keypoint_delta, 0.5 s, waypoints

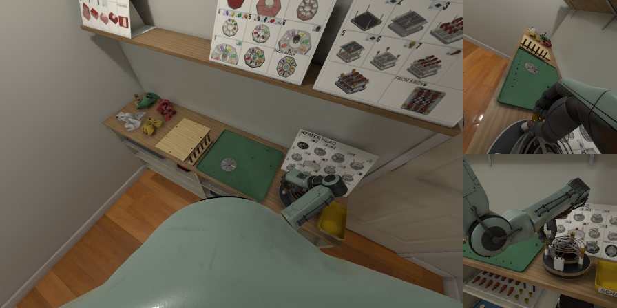R 308 795 319, 0 100 1, -63 0 78, 16, tips 20 38 148, 31 72 150, 8 73 149, -14 52 68. Base. Camera 1807, 0 83 56, 100 0 0

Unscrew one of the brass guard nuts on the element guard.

R500500502488500486510500509t500497500i500503500m500504500r500500500 B500500500
